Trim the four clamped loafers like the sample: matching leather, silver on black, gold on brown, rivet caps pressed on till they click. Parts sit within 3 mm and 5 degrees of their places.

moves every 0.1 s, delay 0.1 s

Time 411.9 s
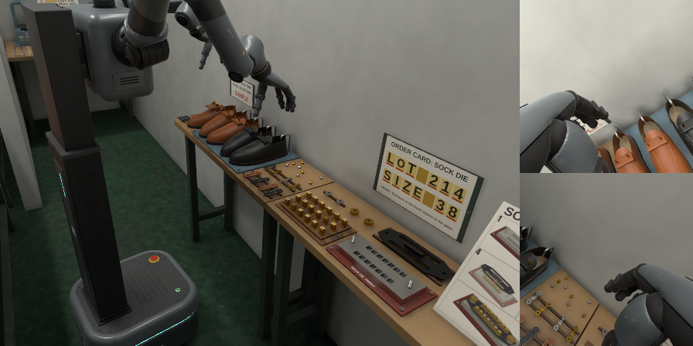C528 R509602551500600500579500561096t517487622i529606624m506607625r482607621e445494487 L454592654500600499420500440096t517513622i529394623m506393625r482393621e357544687

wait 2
L499502497498500500500
L497506493495499501500
L495509489491498502500
L493512485488498503500
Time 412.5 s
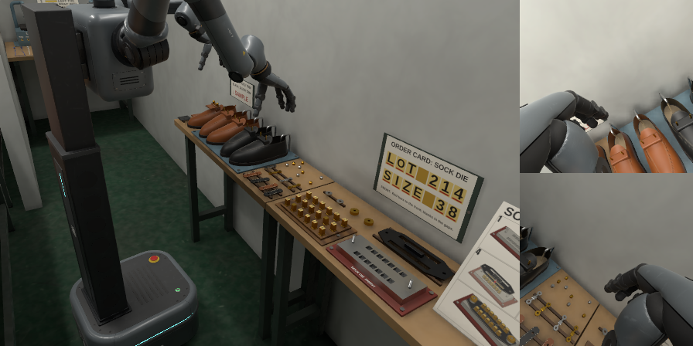C528 R509602551500600500579500561096t517487622i529606624m506607625r482607621e445494487 L453594652499600494421496439096t517513622i529394623m506393625r482393621e357544687

L491514481485497504500
L489515476481496505500
L488515472478494506500
L487514468475492506500
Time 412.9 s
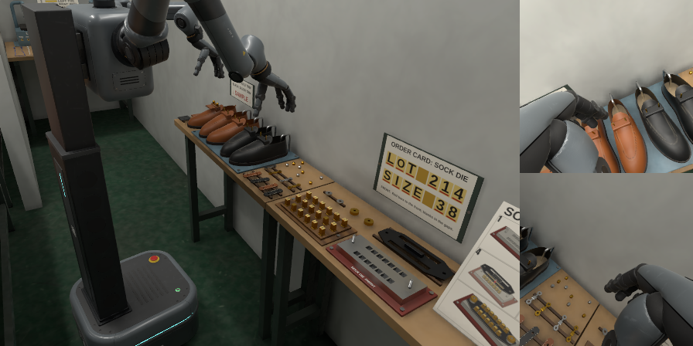C528 R509602551500600500579500561096t517487622i529606624m506607625r482607621e445494487 L448600640494594465426472439096t517513622i529394623m506393625r482393621e355550688

L486511465472490507500
L486507463469489509500
L487503463466487511500e490516498
L489498464464484513500e488515498
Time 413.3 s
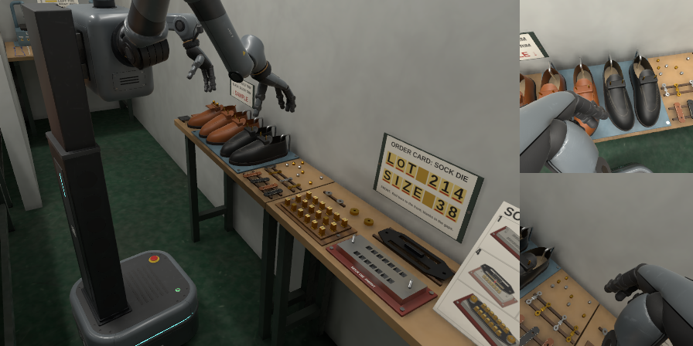C528 R509602551500600500579500561096t517487622i529606624m506607625r482607621e445494487 L443603625492572431439442446096t517513622i529394623m506393625r482393621e353555687

L493492467462480514500
L498486472460477516500
L507477480458473517500e485520494
L522464492456467516500e484513495
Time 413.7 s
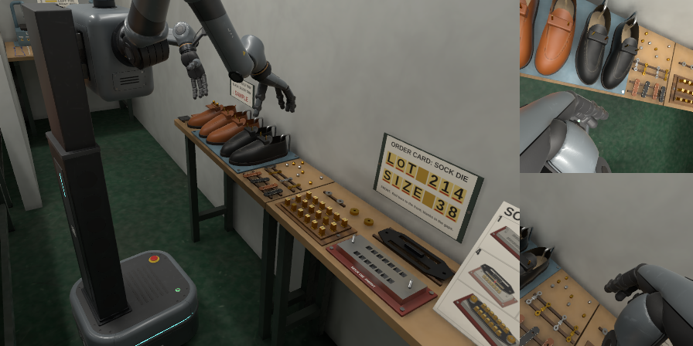C528 R509602551500600500579500561096t517487622i529606624m506607625r482607621e445494487 L443594610514515402473405482096t517513622i529394623m506393625r482393621e346565685

L536452506456461515500e487507496
L544445520458458514500e489501498
L544443531459459513500e491495500
L539444540458460512500e492493500
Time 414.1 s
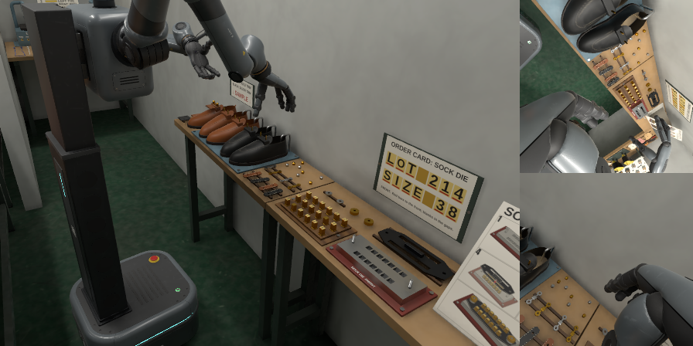C528 R509602551500600500579500561096t517487622i529606624m506607625r482607621e445494487 L462571619568468434489407534096t517513622i529394623m506393625r482393621e342565684

L533449548457461512500
L526456554454463513500
L518463558449464514500
L510472559443466515500
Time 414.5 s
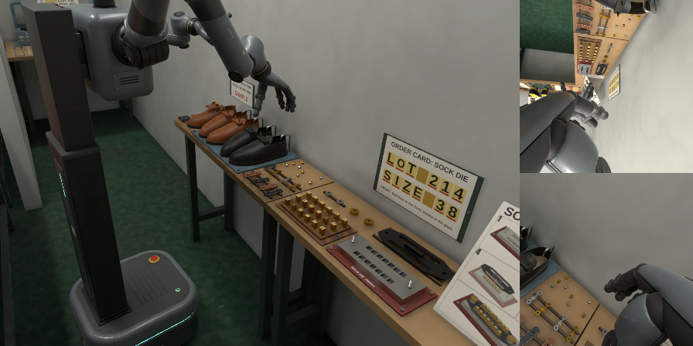C528 R509602551500600500579500561096t517487622i529606624m506607625r482607621e445494487 L474552644593464507473444578096t517513622i529394623m506393625r482393621e339561684

L502481553441469515500
L496492542443474514500
L492500531446478514500e495491499
L489508522448479515500
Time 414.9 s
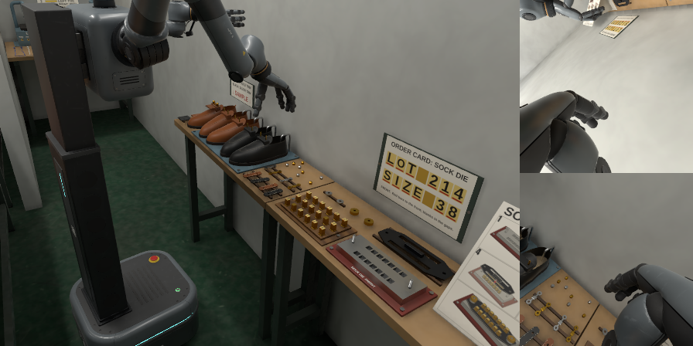C528 R509602551500600500579500561096t517487622i529606624m506607625r482607621e445494487 L473549664585507553447501585096t517513622i529394623m506393625r482393621e337557684

L486513517451479515500
L482518517453476515500
L478521524456471516500e495492499
L474522533462467516500e496496499
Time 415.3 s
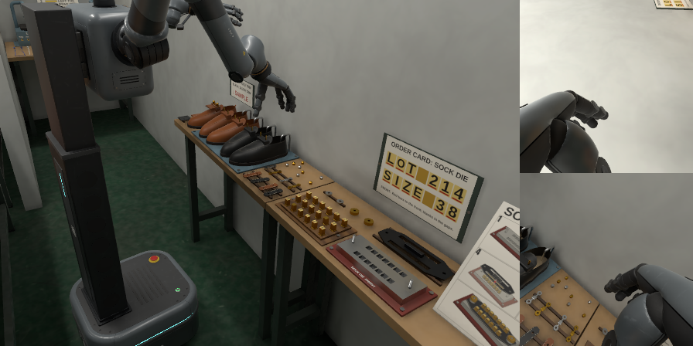C528 R509602551500600500579500561096t517487622i529606624m506607625r482607621e446494486 L464560674553569550415538537096t517513622i529394623m506393625r482393621e333551683

L470521539470466516500e497500499
L467518540477467515500e497502499
L465516537480469514500e497504499
L463514531483470514500e500505500
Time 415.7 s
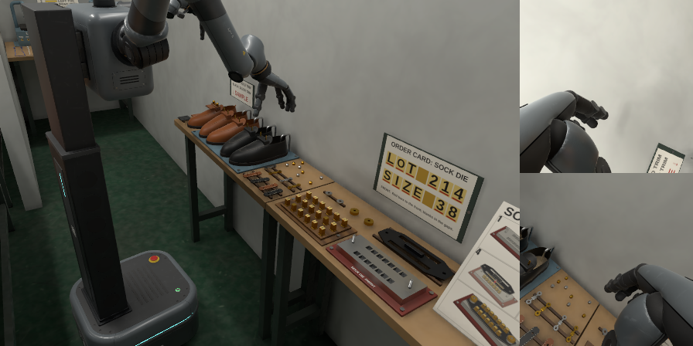C528 R509602551500600500579500561096t517487622i529606624m506607625r482607621e445494486 L448569689514593533405521479096t517513622i529394623m506393625r482393621e331552683

L462511525485472513500e501504500
L463510520486475513500e499504500
Re502499499 L464508515487478512500e499504499
L466506511488480512500e498504499
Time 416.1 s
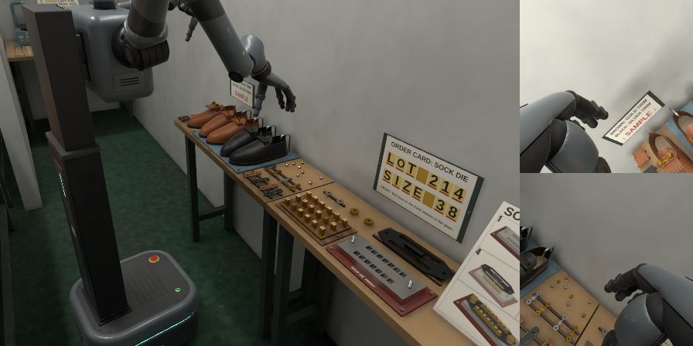C528 R509601551500600500579500561096t517487622i529606624m506607625r482607621e445494487 L431574696488599511418496443096t517513622i529394623m506393625r482393621e330554682

Re502499498 L469504507490483511500e499502499
L472504505491485510500e500503500
L475502503493487509500e501503500
L479499503494490508500e500501500
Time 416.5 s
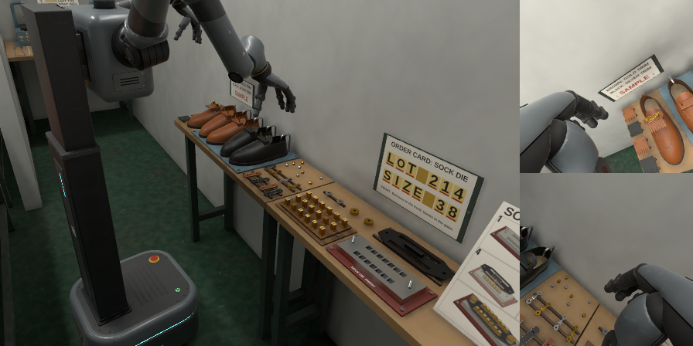C528 R509602551500600500579500561096t517487622i529606624m506607625r482607621e445494487 L418576698473596492436476427096t517513622i529394623m506393625r482393621e329555682

L483499502495492506500
L486500501496494505500e501501500
L490499500498496504500e501502500
L495500500499497503500
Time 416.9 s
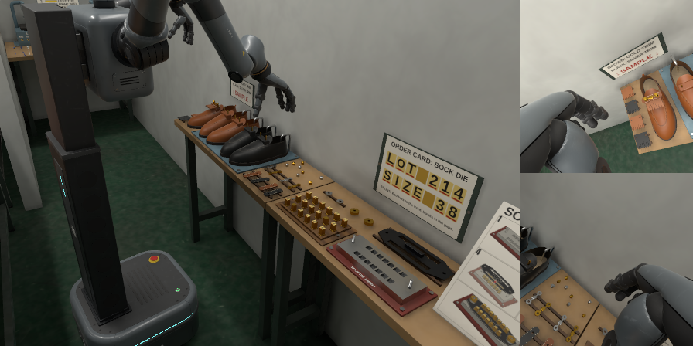C528 R509601551500600500579500561096t517487622i529606624m506607625r482607621e445494487 L412575698467593483445467423096t517513622i529394623m506393625r482393621e329556682

hold
L500500500
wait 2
B500500501
B500500506
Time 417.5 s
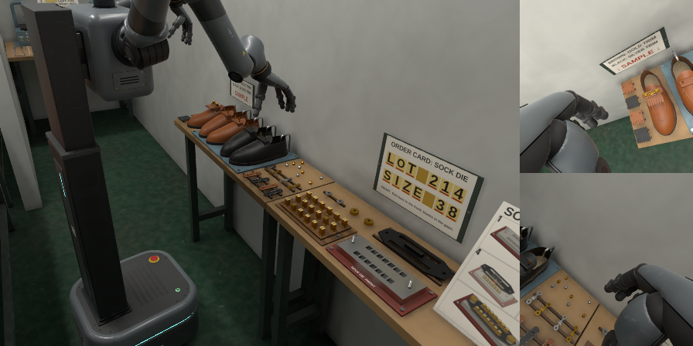C528 R509602551500600500579500561096t517487622i529606624m506607625r482607621e445494486 L411575698466592482447466423096t517513622i529394623m506393625r482393621e329556682

B500500513
B500500522
L498500501 B500500530
B500500538
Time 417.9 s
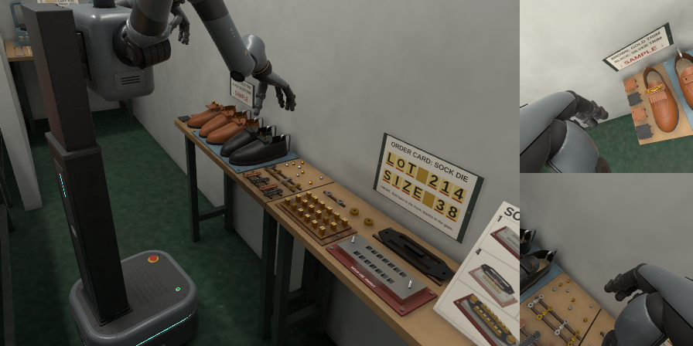C528 R509602557500600500577500564096t517487622i529606624m506607625r482607621e449494491 L405575699467592481450466420096t517513622i529394623m506393625r482393621e322556679

R499499501 B500500544
B500500550
R500500501 B500500556
B500500562
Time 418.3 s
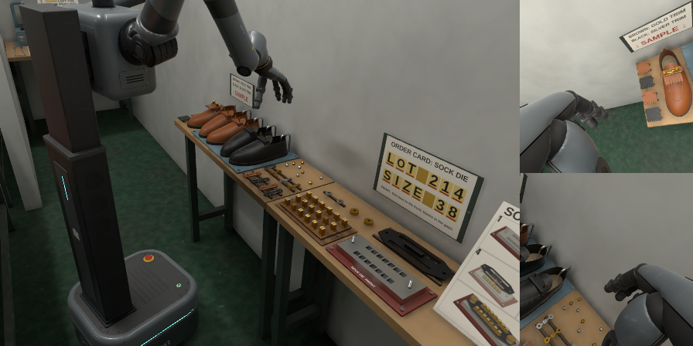C528 R508601576500600500567500574096t517487622i529606624m506607625r482607621e458494503 L385575702470592477461466414096t517513622i529394623m506393625r482393621e305556670

L499500500 B500500567
B500500571
B500500575
R499500500 B500500579
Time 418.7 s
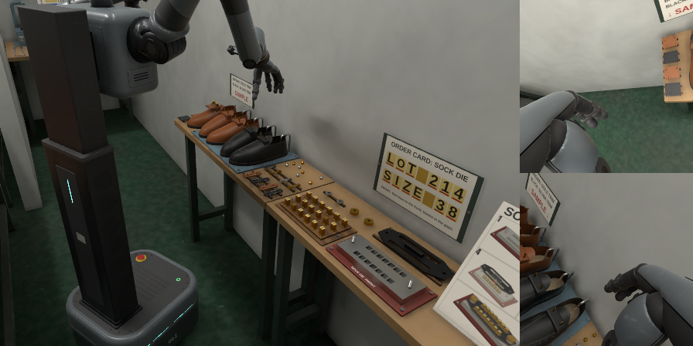C528 R501602603500600500551500586096t517487622i529606624m506607625r482607621e468494522 L355575702475592471480466408096t517513622i529394623m506393625r482393621e283556653

B500500582
L499500500 B500500584
B500500585
B500500585
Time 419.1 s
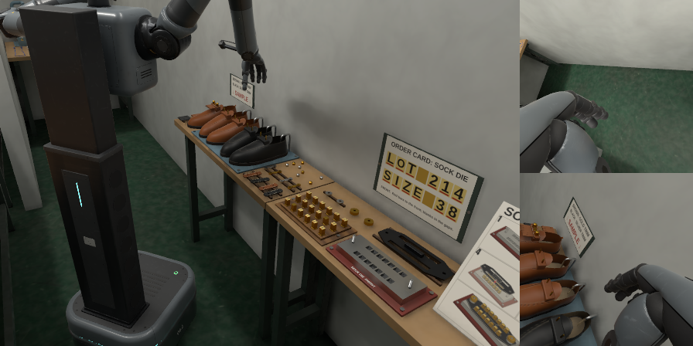C528 R486602633500600500528500596096t517487622i529606624m506607625r482607621e474494546 L321575693483592466503466406096t517513622i529394623m506393625r482393621e262556628

B500500585
B500500584
B500500582
B500500579
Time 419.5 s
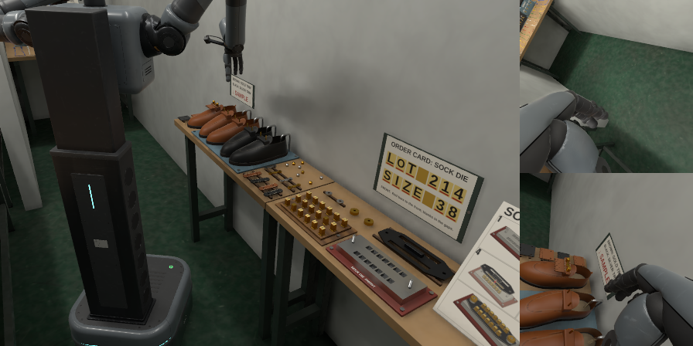C528 R464602659500600500503500600096t517487622i529606623m506607625r482607621e474494572 L288575675492592463526466410096t517513622i529394623m506393625r482393621e248556598

B500500576
B500500572
B500500567
L501499500 B500500561
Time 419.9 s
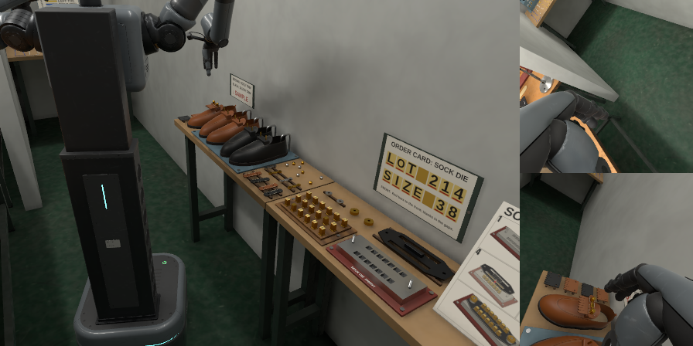C528 R439602676500600500481500598096t517487622i529606624m506607625r482607621e468494593 L264575654501593462545466418096t517513622i529394623m506393625r482393621e242556570

B500500556
R501500500 B500500550
B500500543
B500500535
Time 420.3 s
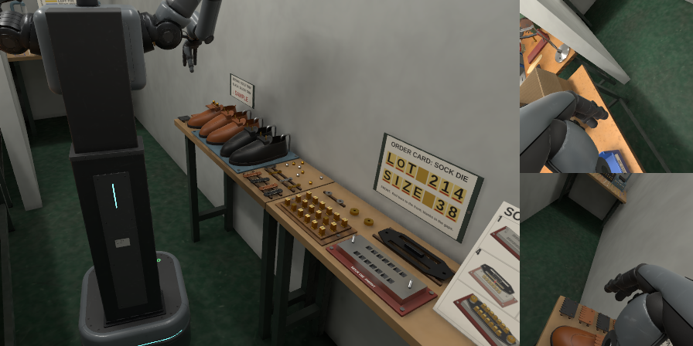C528 R419602685500600500465500594096t517487622i529606623m506607625r482607621e462494607 L250575635507593463558466426096t517513622i529394623m506393625r482393621e242556550

R501500500 L501500501 B500500528
B500500521
R501500500 B500500514
R501500500 L501500501
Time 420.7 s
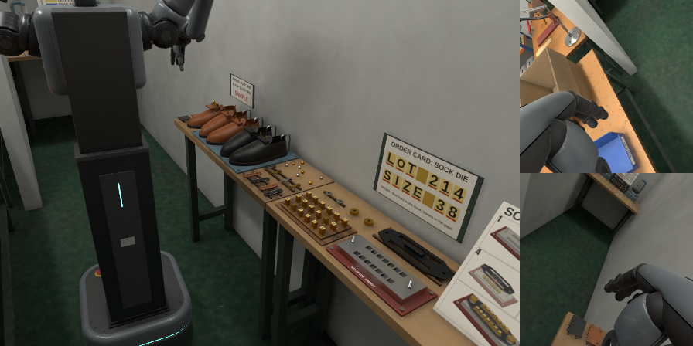C528 R409602689500600500458500591096t517487622i529606623m506607625r482607621e458494613 L245575625510593463564466431096t517513622i529394623m506393625r482393621e243556541

B508500501
R501500500 B523500499
B538500499
B547500499
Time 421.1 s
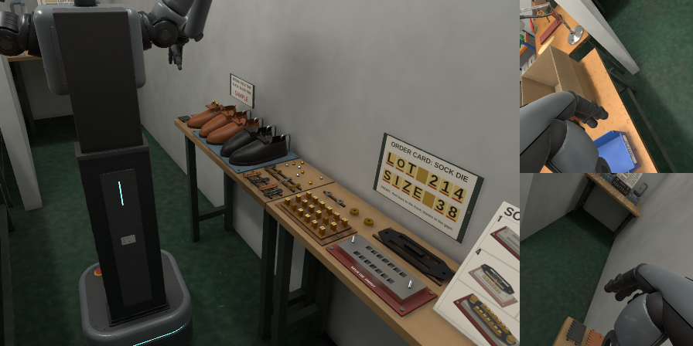C528 R407601693499600501457499590096t517487622i529606624m506607625r482607621e455494621 L243574628510593464564467431096t517513622i529394623m506393625r482393621e239556549

B550500500
B545500500
B534500500
B517500500
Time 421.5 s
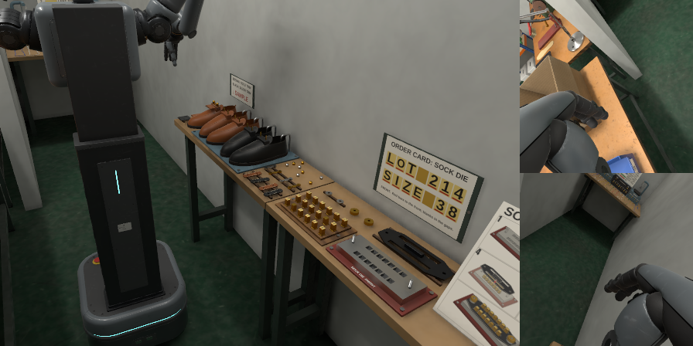C528 R397602714500600499457501590096t517487622i529606623m506607625r482607621e446494638 L233576650510592463564465432096t517513622i529394623m506393625r482393621e231556566

L503496493501500500500 B504500498
B499500492
B499500484
L500501502 B500500476
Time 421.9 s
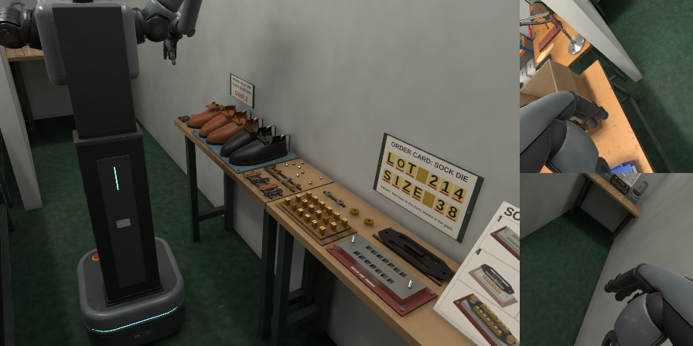C528 R398601714500600500458500591096t517487622i529606623m506607625r482607621e447494637 L234575651510593464563466430096t517513622i529394623m506393625r482393621e231556569

R500501503 B500500470
B500500464
L501499500 B500500458
B500500452
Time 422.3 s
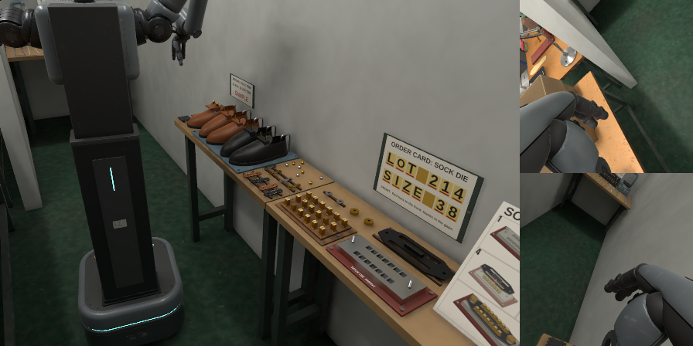C528 R410602711500600500467500594096t517487622i529606623m506607625r482607621e452494628 L240576664506592462556466425096t517513622i529394623m506393625r482393621e230556584

R501500499 B500500446
L501500501 B500500441
B500500436
B500500431
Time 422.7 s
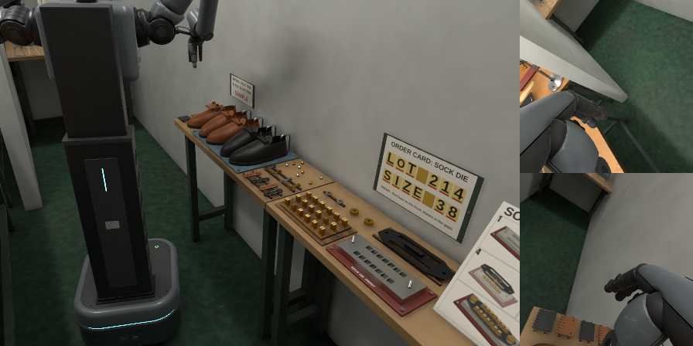C528 R428601702500600500481500598096t517487622i529606623m506607625r482607621e457494616 L253575680501593462545466418096t517513622i529394623m506393625r482393621e231556600

L501500499500501500500 B500500427
R501500498 B500500423
B500500421
B500500418
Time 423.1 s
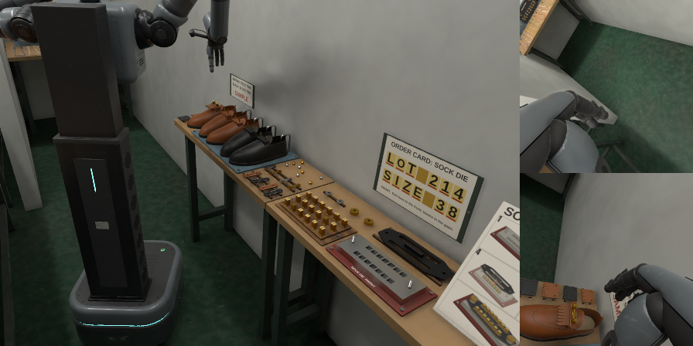C528 R452602685500600500502500600096t517487622i529606623m506607625r482607621e462494595 L277575701493593463526466410096t517513622i529394623m506393625r482393621e237556628

B500500416
B500500414
B500500414
B500500414
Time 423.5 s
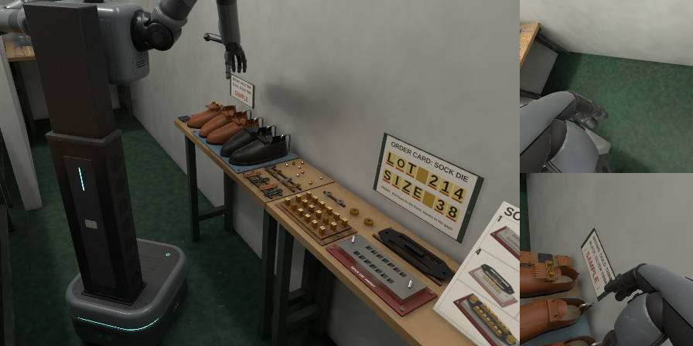C528 R476602655500600500530500595096t517487622i529606623m506607625r482607621e460494563 L313575720483592466500466406096t517513622i529394623m506393625r482393621e257556664

B500500415
L500500500 B500500416
B500500418
B500500421
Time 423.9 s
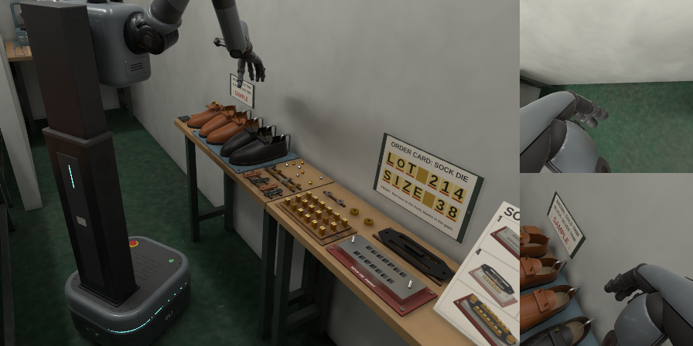C528 R491602624500600500553500585096t517487622i529606623m506607625r482607621e452494539 L349575728475592472476466409096t517513622i529394623m506393625r482393621e280556687

B500500424
B500500427
B500500431
B500500435
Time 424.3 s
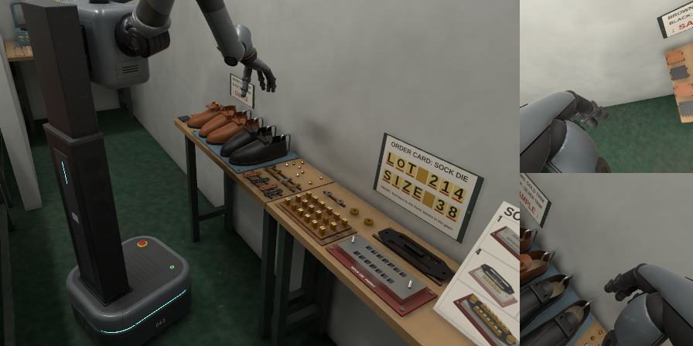C528 R496602594500600500571500571096t517487622i529606623m506607625r482607621e440494520 L381575727469592478456466417096t517513622i529394623m506393625r482393621e305556703

L499500500 B500500441
B500500446
R500499501 B500500452
B500500458
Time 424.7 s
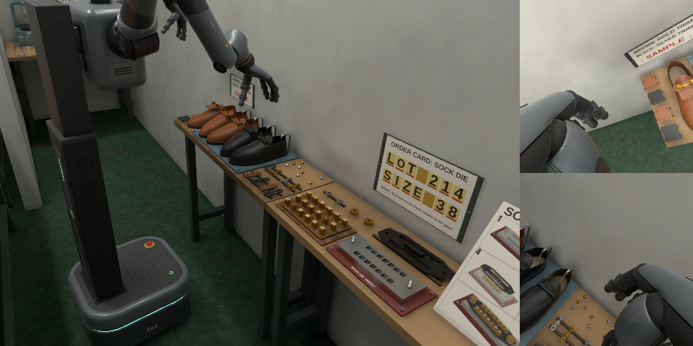C528 R496602570500600500582500557096t517487622i529606623m506607625r482607621e428494508 L406575722466592484442466426096t517513622i529394623m506393625r482393621e325556710

L499500501 B500500465
B500500472
B500500478
R500500501 B500500485
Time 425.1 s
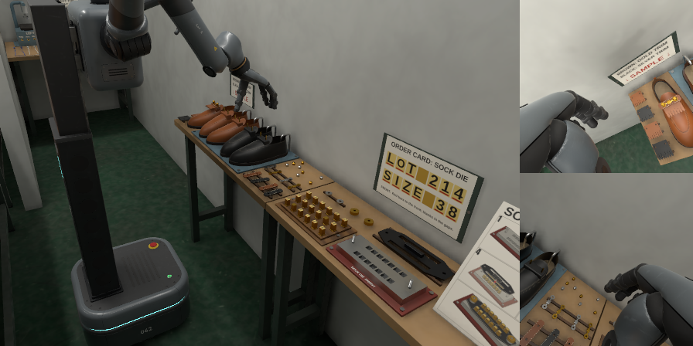C528 R494601557500600500587500549096t517487622i529606623m506607625r482607621e421494502 L419575717464592488435466432096t517513622i529394623m506393625r482393621e337556713

R500500502 L499500501500499500500 B500500492
hold
hold
hold
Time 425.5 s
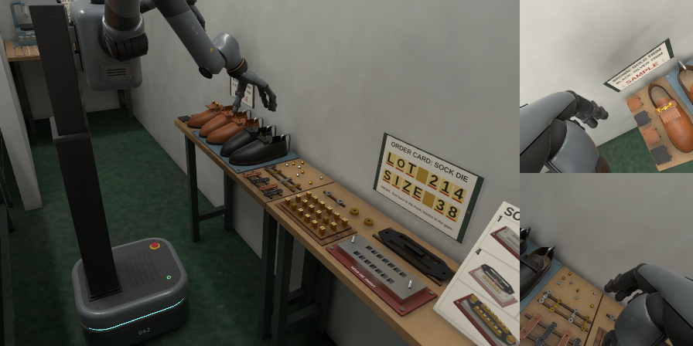C528 R494601555500600500588500547096t517487622i529606623m506607625r482607621e420494502 L422575715464592488434466433096t517513622i529394623m506393625r482393621e339556713

hold
hold
hold
R502499501500500499500
R508496503501501497500
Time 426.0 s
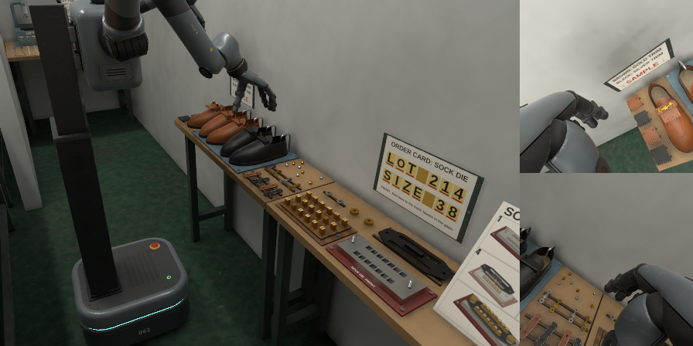C528 R494601555500600500588500547096t517487622i529606623m506607625r482607621e420494501 L422575715464592488434466433096t517513622i529394623m506393625r482393621e338556713

R517492505502503494500
R525489506503504491500e507514485
R531485507503506489500e509520480
R536481508503508489500e512525478
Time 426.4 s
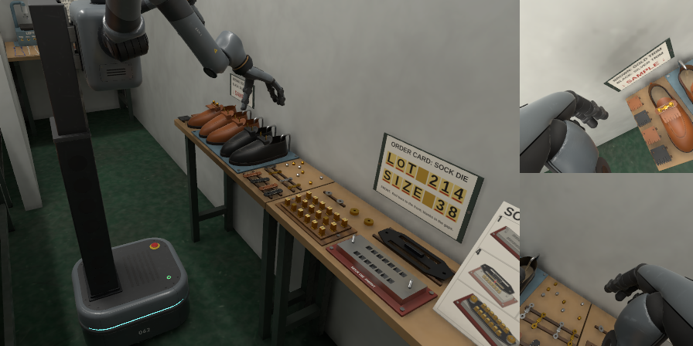C528 R504597558512599504590487541096t517487622i529606623m506607625r482607621e423499496 L422575716464592488434466433096t517513622i529394623m506393625r482393621e338556713

R538479508503510489500e516530478
R538480507503512490500e520535479
R535480507502513492500e523539482
R530483508501513495500e527542486
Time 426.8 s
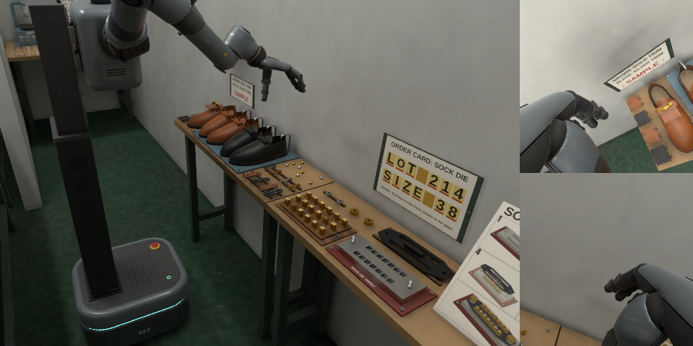C528 R521588561526596505593473524096t517487622i529606623m506607625r482607621e432513488 L422575716464593488434466433096t517513622i529394623m506393625r482393621e338556713

R524487510500513499500e530543491
R516491511499512504500e532544498
R508494511496510509500e532543503
R501493511493506512500e531539508
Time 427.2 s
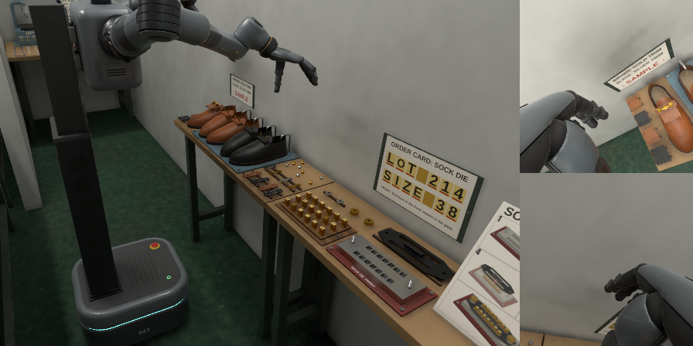C528 R528583565521598499597479508096t517487622i529606623m506607625r482607621e445532486 L422575715464593488434466433096t517513622i529394623m506393625r482393621e338556713

R494492504490502516500e526533510
R488490497489498519500e521529511
R483489494490494521500e517524511
R480489493492491521500e513521509
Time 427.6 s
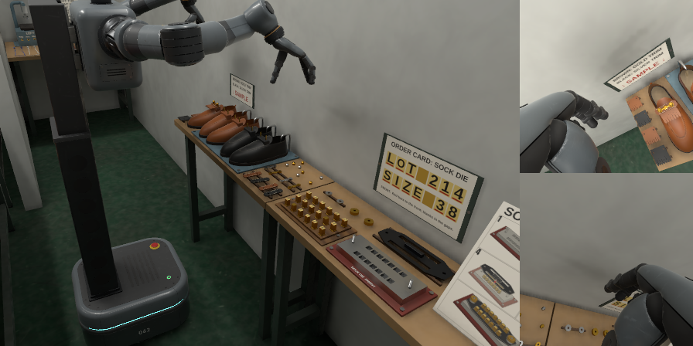C528 R523580565495599484599507511096t517487622i529606623m506607625r482607621e454544491 L422575716464592488434466433096t517513622i529394623m506393625r482393621e338556713

R480490494494490519500e511519509
R482492494496491516500e509516508
R486493496497492512500e505512505
R491495498498494508500e504506504
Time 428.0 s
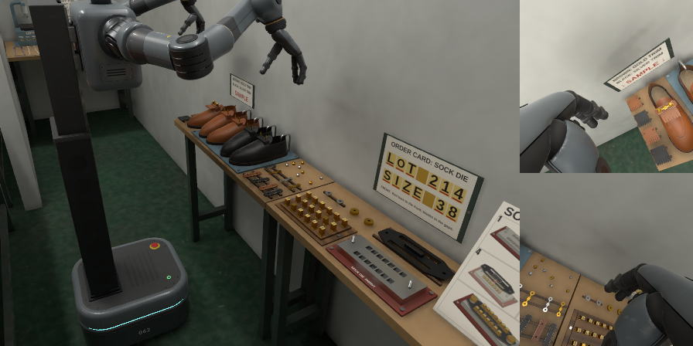C528 R514576562475594475592531523096t517487622i529606623m506607625r482607621e458551494 L422575716464592488434466433096t517513622i529394623m506393625r482393621e338556713

R496498499499497504500e503504503
hold
R500499500
hold
